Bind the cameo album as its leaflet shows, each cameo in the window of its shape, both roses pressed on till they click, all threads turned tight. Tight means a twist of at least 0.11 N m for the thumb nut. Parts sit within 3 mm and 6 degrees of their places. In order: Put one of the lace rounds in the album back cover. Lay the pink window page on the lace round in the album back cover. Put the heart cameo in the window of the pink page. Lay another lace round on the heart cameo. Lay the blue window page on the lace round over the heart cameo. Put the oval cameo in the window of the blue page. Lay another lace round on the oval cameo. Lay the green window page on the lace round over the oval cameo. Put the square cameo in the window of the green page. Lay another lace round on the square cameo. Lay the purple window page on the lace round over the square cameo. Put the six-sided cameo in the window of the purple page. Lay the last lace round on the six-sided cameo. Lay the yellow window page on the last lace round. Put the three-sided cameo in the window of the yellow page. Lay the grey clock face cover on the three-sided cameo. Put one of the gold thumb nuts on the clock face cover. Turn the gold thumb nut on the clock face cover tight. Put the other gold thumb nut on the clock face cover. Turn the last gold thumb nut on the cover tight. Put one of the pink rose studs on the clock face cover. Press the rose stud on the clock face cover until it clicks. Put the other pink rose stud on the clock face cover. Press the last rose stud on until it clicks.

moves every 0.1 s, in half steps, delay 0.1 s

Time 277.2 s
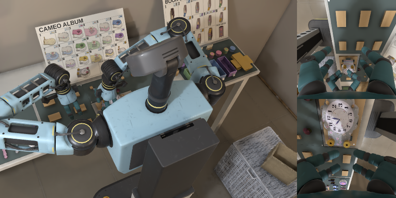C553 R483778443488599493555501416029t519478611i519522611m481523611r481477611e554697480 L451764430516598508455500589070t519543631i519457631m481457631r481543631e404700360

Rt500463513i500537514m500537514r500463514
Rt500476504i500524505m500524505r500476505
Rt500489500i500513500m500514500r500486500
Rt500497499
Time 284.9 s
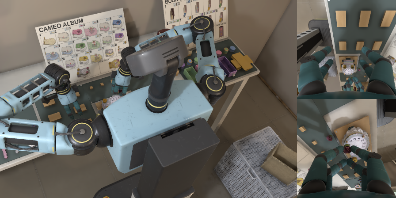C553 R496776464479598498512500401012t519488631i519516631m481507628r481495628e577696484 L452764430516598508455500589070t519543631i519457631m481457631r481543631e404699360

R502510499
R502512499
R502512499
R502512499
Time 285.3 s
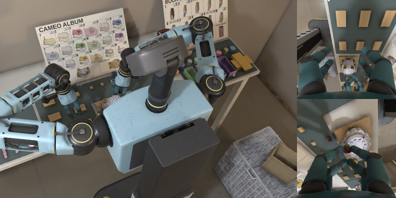C553 R496778464479598498512500401012t519488631i519516631m481507628r481495628e576697484 L452764430516598508455500589070t519543631i519457631m481457631r481543631e404699360

R502512499
R502512499
R502510499e496500500
R502510499e493498499
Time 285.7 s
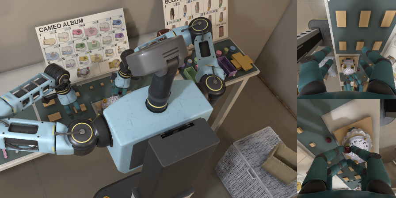C553 R496780464479598498512500401012t519488631i519516631m481507628r481495628e576698484 L452764430516598508455500589070t519543631i519457631m481457631r481543631e404699360

hold
R502504499
hold
hold
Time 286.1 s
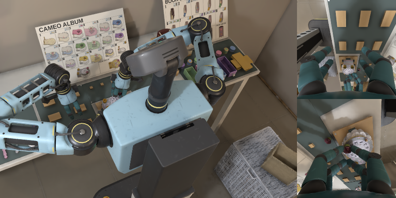C553 R496781464479598498512500401012t519488631i519516631m481507628r481495628e575698484 L452764430516598508455500589070t519543631i519457631m481457631r481543631e404700360

Rt500507497i500486495m500493497r500507497
Rt500502499i500495499m500498499r500502499
R504498498t500499500i500501500m500501500r500499500
Rt500497500i500503500m500503500r500497500
R502498499t500496500i500505500m500505500r500495500
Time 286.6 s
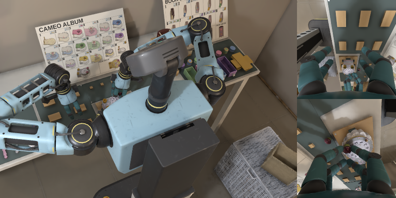C553 R496781464479598498512500401015t519486631i519517631m481507629r481494629e575698484 L452764430516598508455500589070t519543631i519457631m481457631r481543631e404700360

Rt500494500i500507500m500509501r500490501
Ri500504500m500509502r500489502
Ri500499500m500508502
Rr500495501
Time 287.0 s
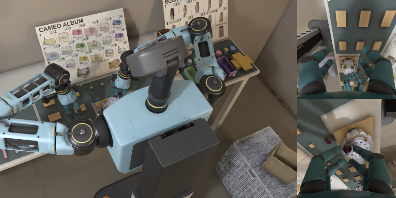C553 R496781464479598498512500401027t519480631i519523631m481515629r481485630e575698484 L452764430516598508455500589070t519543631i519457631m481457631r481543631e404700360

Rm500503501r500497501
R504496498
R504488498
R503478496m500501500r500499500
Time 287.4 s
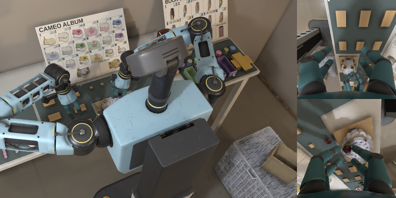C553 R496781464479598498512500401025t519479631i519521631m481520631r481480631e575698484 L452764430516598508455500589070t519543631i519457631m481457631r481543631e404700360

R503474496
R503474496
R501482497
hold
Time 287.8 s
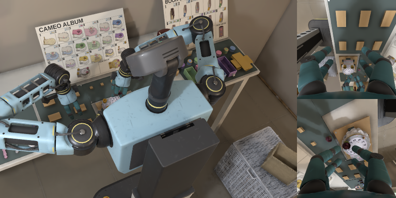C553 R496777464479598498512500401025t519479631i519520631m481520631r481480631e576696484 L452764430516598508455500589070t519543631i519457631m481457631r481543631e404700360

R502496499
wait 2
Rt500505500i500495500m500495500r500505500
hold
Rt500505500i500495500r500505500
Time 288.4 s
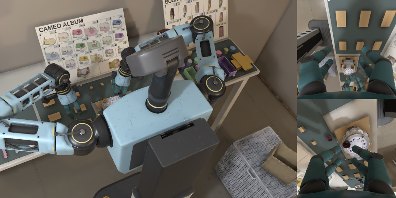C553 R496776464479598498512500401023t519481631i519520631m481520631r481480631e577696484 L452764430516598508455500589070t519543631i519457631m481457631r481543631e404700360

Rt500505500i500495500m500495500r500505500
Rt500505500i500495500m500495500r500505500
Rt500505500i500495500r500505500
Rt500505500i500495500m500495500r500505500
